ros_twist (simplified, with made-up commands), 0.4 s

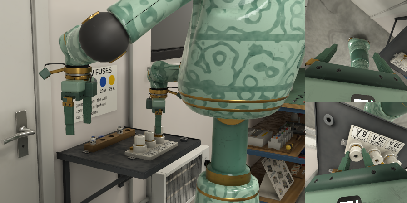R 265 -337 966, 0 0 -100, -20 98 0, 34. L 386 144 1096, 0 0 -100, 0 -100 0, 110. Base. Camera -5 1125 1369, 19 -96 -20, -98 -20 1

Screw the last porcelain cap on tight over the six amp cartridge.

right_twist: {linear: {x: 0.001, y: -0.004, z: -0.001}, angular: {x: 0.01, y: -0.01, z: -2.24}}
right_gripper: {position: 0.024}
left_twist: {linear: {x: 0.000, y: 0.000, z: 0.000}, angular: {x: 0.00, y: 0.00, z: 0.00}}
left_gripper: {position: 0.110}
cmd_vel: {linear: {x: 0.000, y: 0.000}, angular: {z: 0.000}}
